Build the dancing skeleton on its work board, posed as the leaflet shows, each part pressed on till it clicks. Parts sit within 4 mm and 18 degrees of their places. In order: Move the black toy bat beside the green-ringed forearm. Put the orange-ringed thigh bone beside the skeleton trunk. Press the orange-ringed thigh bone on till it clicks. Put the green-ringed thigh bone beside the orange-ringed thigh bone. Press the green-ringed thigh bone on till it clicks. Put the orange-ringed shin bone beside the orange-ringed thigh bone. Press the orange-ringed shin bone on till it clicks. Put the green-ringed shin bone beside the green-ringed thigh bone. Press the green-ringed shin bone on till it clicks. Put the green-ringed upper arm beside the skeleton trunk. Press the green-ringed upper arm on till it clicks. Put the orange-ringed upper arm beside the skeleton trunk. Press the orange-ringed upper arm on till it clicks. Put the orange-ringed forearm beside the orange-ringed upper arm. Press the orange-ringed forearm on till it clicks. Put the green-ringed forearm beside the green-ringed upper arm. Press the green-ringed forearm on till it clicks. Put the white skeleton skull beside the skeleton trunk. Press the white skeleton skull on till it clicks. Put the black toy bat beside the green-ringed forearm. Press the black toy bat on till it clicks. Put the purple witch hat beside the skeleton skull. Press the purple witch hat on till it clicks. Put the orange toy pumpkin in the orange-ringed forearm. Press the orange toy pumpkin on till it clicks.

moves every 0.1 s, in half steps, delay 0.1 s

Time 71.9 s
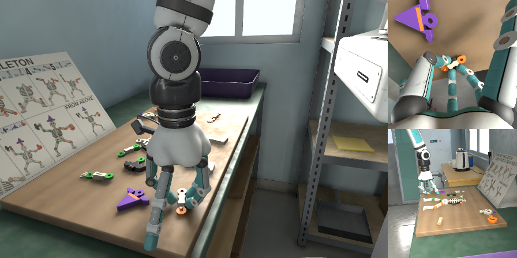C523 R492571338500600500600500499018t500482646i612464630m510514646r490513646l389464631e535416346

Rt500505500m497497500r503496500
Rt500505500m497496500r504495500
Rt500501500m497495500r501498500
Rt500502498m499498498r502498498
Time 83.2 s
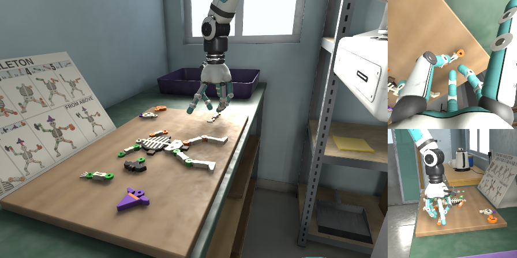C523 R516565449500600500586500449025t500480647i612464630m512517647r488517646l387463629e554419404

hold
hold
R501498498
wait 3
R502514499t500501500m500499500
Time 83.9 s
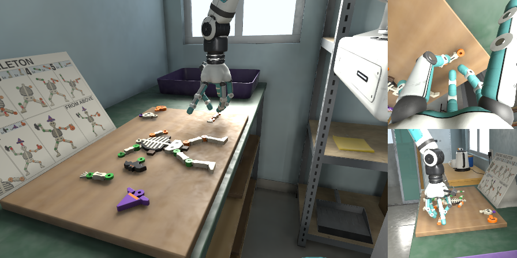C523 R516565449500600500587500450025t500480647i612464630m512517647r488517646l387463629e554418404

R500528500t500504498i500500499m498497498r501498499l502501502
R500528500t500502500i501500499m499499500r500499500l500499500
R502520499t500502499m499499499l501500500
R502512499t500502499i501500499m499499499r501499499l503501502
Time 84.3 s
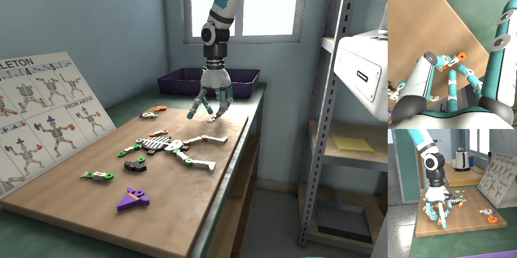C523 R516570449501600500587499450021t500482646i610464632m511515646r488516646l388463629e552422407

R502508499t500501500i503499497m500500501r501500500l499500499
Rt500503501m498498501r502497501
Rt500503501m498498501
Rt500504500m497496500r502496500
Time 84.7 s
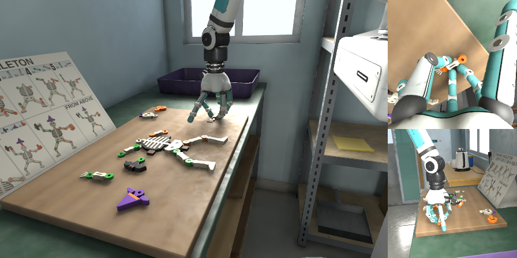C523 R516572449500600500587500450020t500484646i609465633m511515647r489515646l387463629e551423407

Rt500505500m497495500r504495500
Rt500501500m498497500
Rt500502498m499498498r502498498l501500501
Rt500504497i501500499m498497497r502497497l505502504
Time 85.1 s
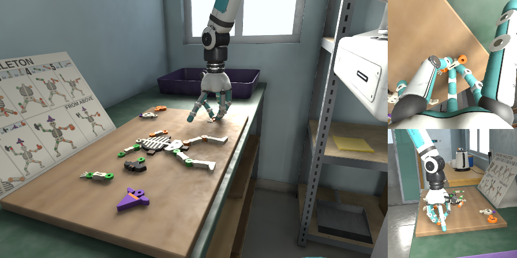C523 R516572449500600500587500450013t500487648i610464632m508512648r491512648l387463628e551423407

R500498500t500507497i499500501m497496497r502497497l506502505
R500492500t500506498i498500501m498496499l506502505
R502486499i498500501l504501503
R501480498r501496499l504501503
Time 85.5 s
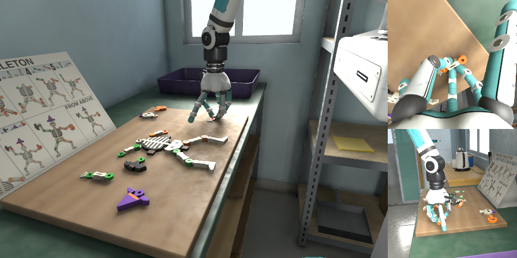C523 R516571449500600500587500450012t500487647i607465634m508512647r492512647l393465633e552422407

R501474498501498502500i496502503m498495498l504501503
R497478497500490500500i495502504
R492488494500476500500r502496498l503501503
R483490490500454500500
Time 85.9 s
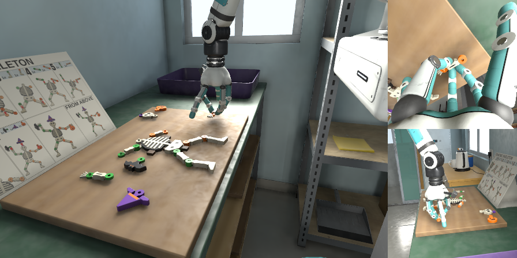C523 R515567448500600500589500455012t500487647i603466637m508512648r491512647l397466637e553420405

R476486486500436500500
R471486483500428500500
R471490483500426500500r501496498l499500499
R471492485498426501500
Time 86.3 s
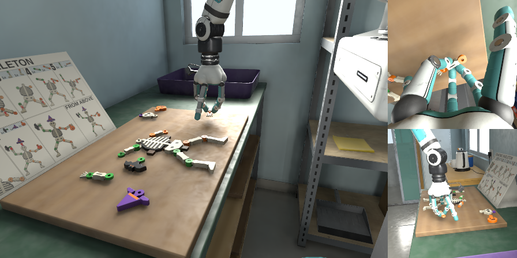C523 R510564446500600500600500495012t500487647i602467638m508512648r491512647l398467638e551419402

R473492484498426501500
R473492482500426500500l501500500
R473494482501426502500
R471496483501426502500
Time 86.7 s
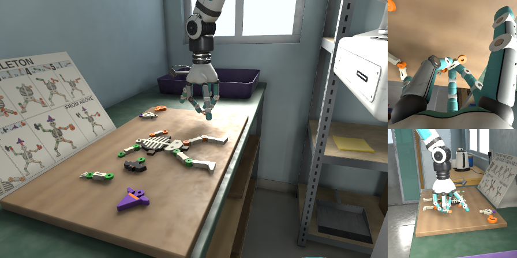C523 R503563442500600500583500556012t500487647i602467638m508512648r491512647l398467638e548419399

R471496485500428500500
R473496484500428500500
R473498482500426500500
R473498482500426500500
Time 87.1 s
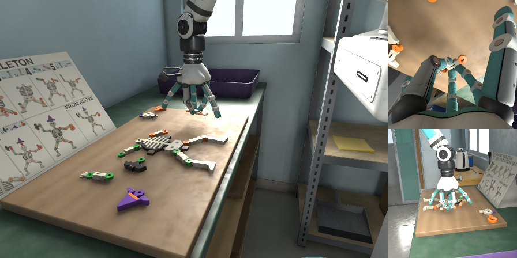C523 R497563439500600500547500588012t500487647i602467638m508512648r491512647l399467638e546420398

R473500484498426501500
R473502484498426501500
R471502483500426500500
R471502483500426500500
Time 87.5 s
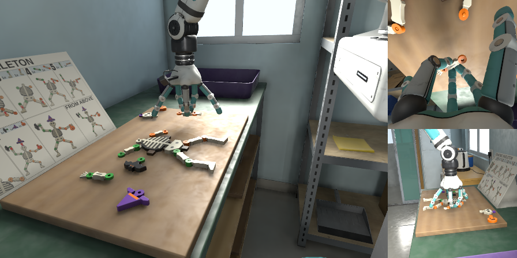C523 R490563435500600500484500599012t500487647i602467638m508512648r491512647l399467638e541422396

R473502482501426502500m499495497r500496498
R473504484501426502500
R473506484500426500500
R471508485500426500500
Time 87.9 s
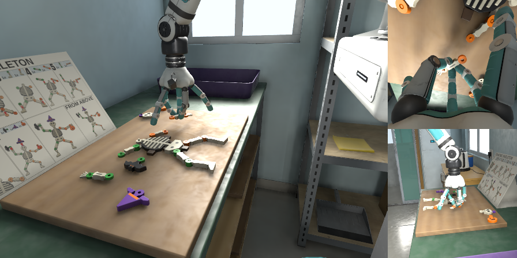C523 R484564431500600500439500579012t500487647i602467638m508511647r491511647l399467638e539423394

R471508485500426500500
R473508482500426500500
R473508484500430500500
R482510488500448500500
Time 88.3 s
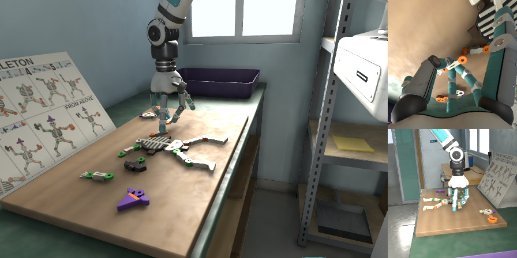C523 R477566428500600500406500533012t500487647i602467638m508511647r491511647l399467638e535427393

R490508492501468502500
R495502497501486502500m500495498
R500498500500496500500
R502498501
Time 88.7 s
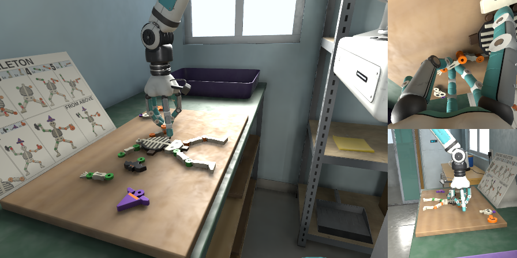C523 R474568426500600500400500506012t500487647i602467638m508511647r491511647l399467638e533429392

hold
hold
hold
R504502501500498500500
R505506503500496500500
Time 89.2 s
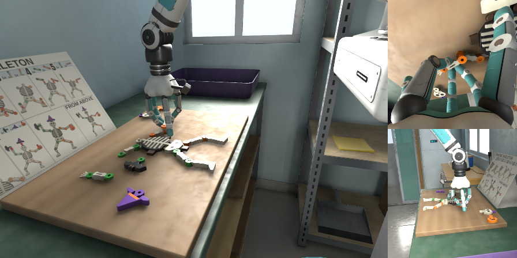C523 R474568426500600500400500505012t500487647i602467638m508511647r491511647l399467638e533429392

R503508503
R502506501
R502506501
R502506501
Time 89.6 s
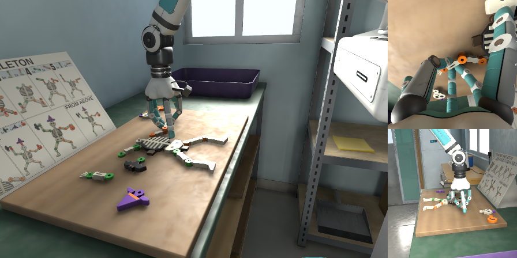C523 R475570426500600500400500504012t500487647i602467638m508511647r491511647l399467638e532430393

R502506499
R502504499
R502502499
hold
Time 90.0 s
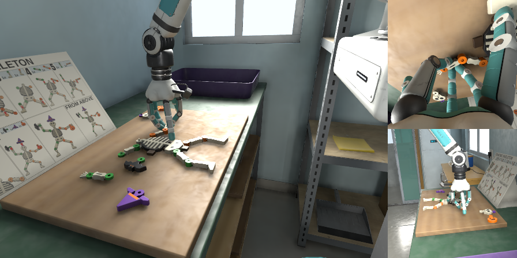C523 R475571427500600500400500504012t500487647i602467638m508511647r491511647l399467638e532431393

hold
Rt500505498m500497499r501498499
Rt500502499m500499500r500499500
Rt500499500m500501500r499500500
Rr499500500
Rt500499500m501500500r499501500
Rt500499500m501501500
Rt500497500m503503500r498503500
Rt500496500m503504500r497503500
Ri503499498m502502500r498502500l497499498
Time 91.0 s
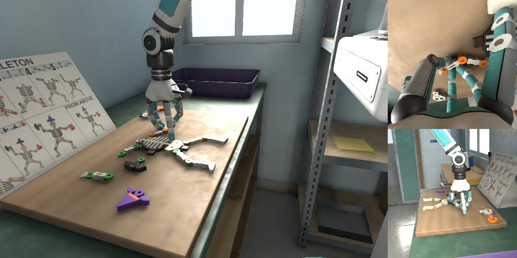C523 R475571427500600500400500504018t500484648i602467638m510514647r490514647l399467638e532431393

Rt500498499i507498495r500500499l493498495
R500496500t500500499i508497493l492498494
R500482500i507498494l493498494
R499472498i504499496l495498496
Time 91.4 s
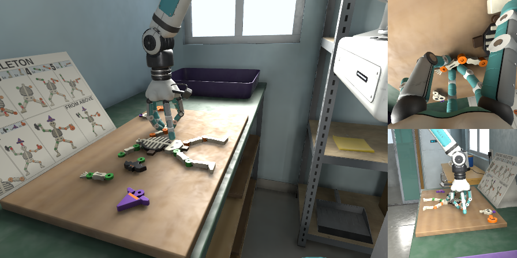C523 R474570427500600500400500504021t500481647i608465633m511516647r489514646l391465632e532430393

R496478491500508500500m500499499l496499497
R487490481500516500500
R481496476500518500500
R481498476498516501500
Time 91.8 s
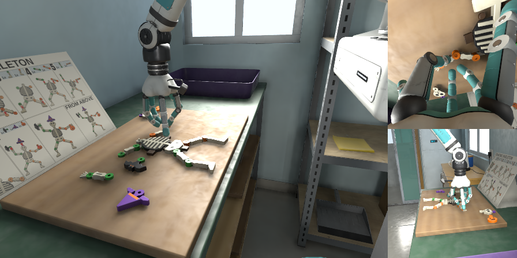C523 R472567424500600501401500512021t500481647i609465633m511515646r489514646l387464629e532429391

R490504486498510501500
R499510496
R502514501
R502514501
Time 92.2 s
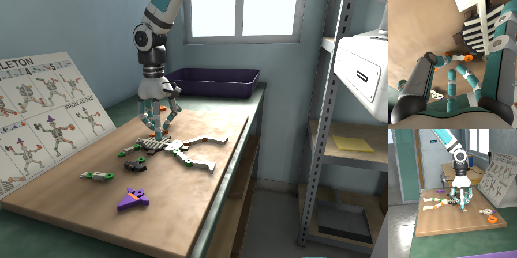C523 R470569421500600500402500518020t500482646i609465633m511514646r489514646l387464629e531430390

R502518499
R500524500
hold
Rt500497503
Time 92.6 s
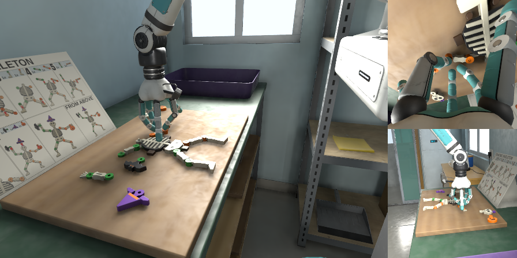C523 R471570421501600500402501518018t500485644i609465633m511514646r489514646l387464629e530431390

R498520501t500496504
Rt500495504
R498518501t500494504
R498508501t500494504
R500496500t500494504
R502484499t500494504
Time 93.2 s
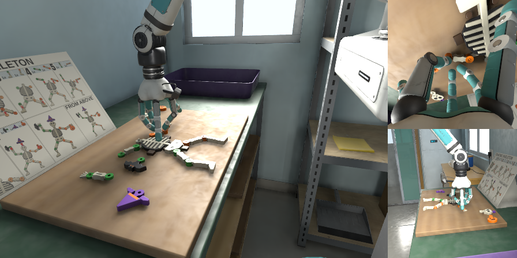C523 R470569421501600500402501518020t500483646i609465633m511514646r489514646l387464629e530431390

R503474497501498502500t500493502m501502500r499502500
R498472486501490502500t500498499
R490480470501478502500t500501498
R476480440500458500500t500503498
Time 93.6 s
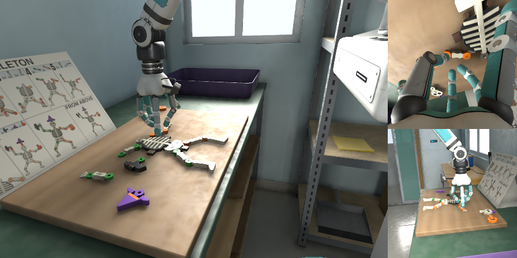C523 R470565420500600500401500515026t500476649i609465633m511516646r488515646l387464629e532428389

R468478415500442500500
R463482404500434500500
R462486402500432500500
R462490402500432500500
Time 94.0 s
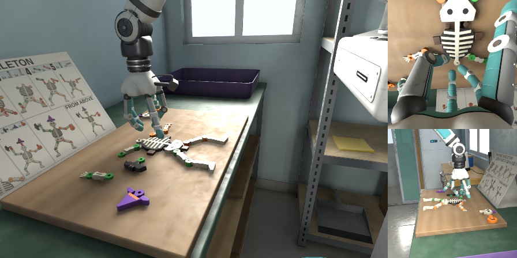C523 R463561403500600500403500475025t500479647i609465633m512516646r488516646l387464629e530425380

R463494404498432501500
R463502404498432501500
R463506404498432501500
R463510404498434501500
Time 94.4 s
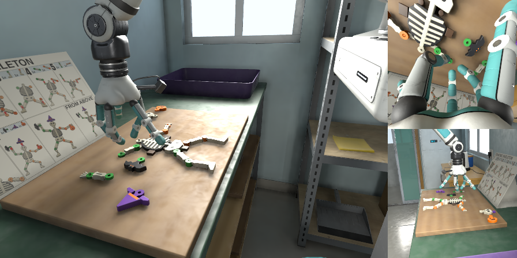C523 R454561382500600500429501430025t500479647i609465633m512516646r488516646l387464629e526427369

R464514410500436500500
R474514432501452502500
R486512460499472502500
R496506485498486501500
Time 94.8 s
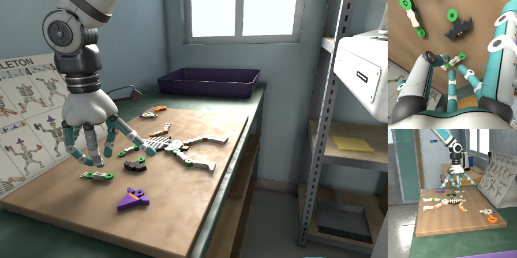C523 R446564362500600501470501405025t500479647i609465633m512516646r488516646l387464629e521432359

hold
hold
hold
hold
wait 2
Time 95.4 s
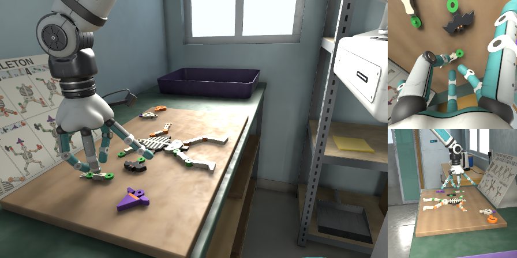C523 R445565360500600500473500404025t500479647i609465633m512516646r488516646l387464629e520433358

R503496503
hold
R502498501
hold
R502500499t500502499i504498496m500499500r501499500
R500514500
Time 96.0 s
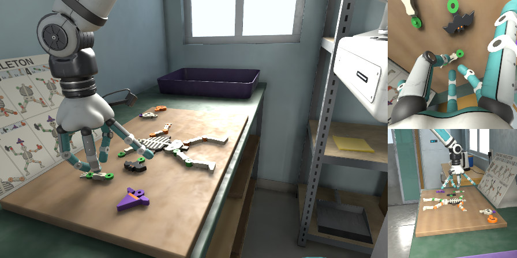C523 R445565361500600500473500404025t500479647i609465633m512516646r488516646l387464629e520433359

R499526502500502500500t500504498i502499498m499498499r502498499l502500502
R499528502t500502500i503499497m499499500r501499500l500499500
R501520502t500502499i502500498m499499499r501498499l501500501
R502512501i500500499l502501502
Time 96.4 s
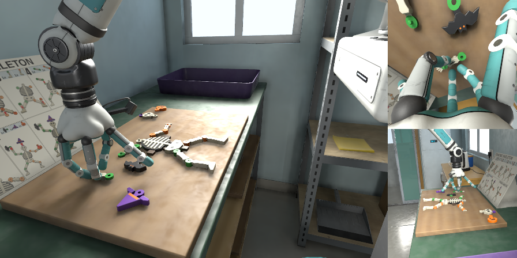C523 R445570361501600500472500404020t500483646i609464632m511515646r489515646l388463630e518436359

R504506501t500501501i503499497m499499501r501499501l499500499
R502502501t500502501m498498501r502498501
Rt500502501r502498501
Rt500504500m497496500r503496500
